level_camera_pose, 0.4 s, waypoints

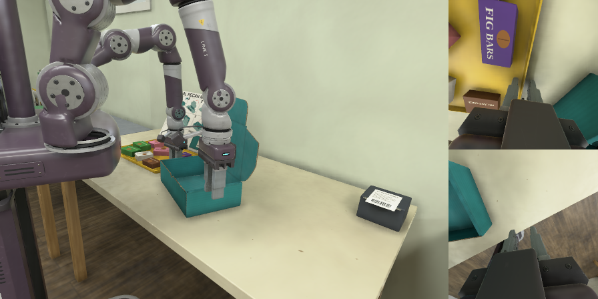R -9 300 591, 0 100 0, 46 0 -89, 30. L -182 433 1073, 0 100 0, 76 0 -65, 22. Base. Camera 451, 2 32 95, 100 -5 0
R498575398500600500546500411030 L454608518500600500576500435022 B500500500

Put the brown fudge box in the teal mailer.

L453601518499600500572501430028
